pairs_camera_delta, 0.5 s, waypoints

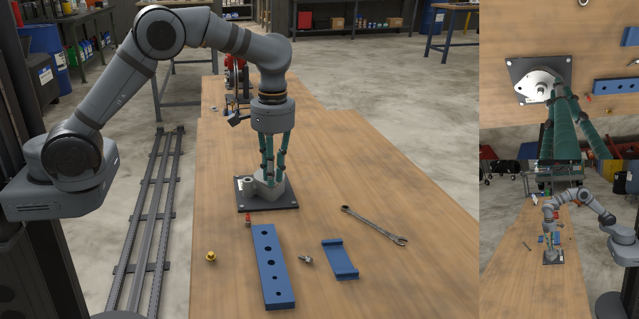R 80 45 896, 4 89 46, 71 30 -64, 21. Base. Camera 525, -3 -89 -46

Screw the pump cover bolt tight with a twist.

position x=+0 y=+0 z=+0 rotation rx=-1.9 ry=-56.3 rz=-29.2 | base forward=+0 left=+0 turn_left=+0.0
